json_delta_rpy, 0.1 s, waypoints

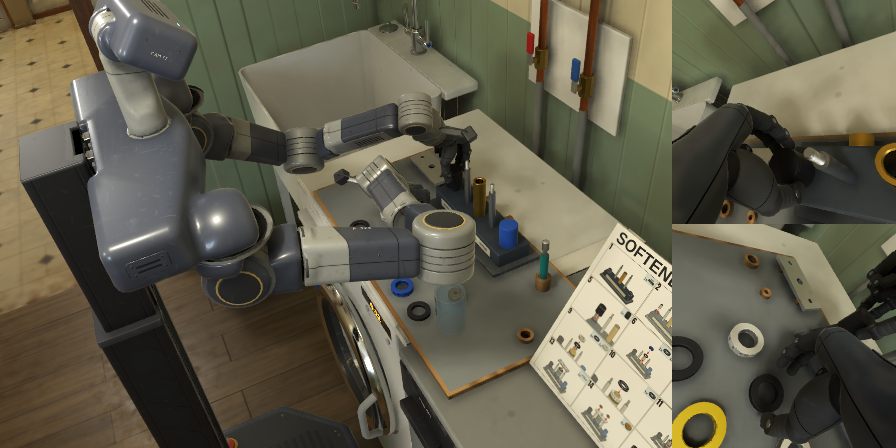R 471 77 896, 0 0 -100, 77 64 0, 51, tips 15 14 125, 24 80 125, 6 80 125, -10 40 66, -21 39 59. L 617 110 958, 0 0 -100, -85 -52 0, 36, tips 15 -20 125, 24 -70 126, 6 -72 126, -10 -40 66, -22 -39 60. Base. Camera 44 -940 1839, 20 74 -64, 92 -37 -15

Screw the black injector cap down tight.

{"right": {"position": {"x": -0.6, "y": 0.9, "z": 0.0}, "rotation": {"roll": 0.0, "pitch": -0.2, "yaw": 0.0}, "grip": 0.54, "thumb": {"thumb_x": -0.4, "thumb_y": -0.3, "thumb_z": -0.5}, "index": {"index_x": -0.2, "index_y": 0.5, "index_z": -0.2}, "middle": {"middle_x": 0.0, "middle_y": 0.9, "middle_z": 0.0}, "ring": {"ring_x": -0.1, "ring_y": 0.0, "ring_z": 0.1}, "little": {"little_x": -0.7, "little_y": 0.1, "little_z": -0.5}}, "left": {"position": {"x": -0.6, "y": 1.1, "z": -0.6}, "rotation": {"roll": 0.1, "pitch": 0.3, "yaw": -39.7}, "grip": 0.20, "thumb": {"thumb_x": -0.2, "thumb_y": -12.7, "thumb_z": -2.7}, "index": {"index_x": -1.1, "index_y": 4.3, "index_z": -1.6}, "middle": {"middle_x": 0.0, "middle_y": 5.6, "middle_z": -1.5}, "ring": {"ring_x": 0.0, "ring_y": -0.5, "ring_z": -2.5}, "little": {"little_x": 1.0, "little_y": 0.0, "little_z": -2.0}}, "base": {"forward": -0.4, "left": -0.2, "turn_left": 0.0}}
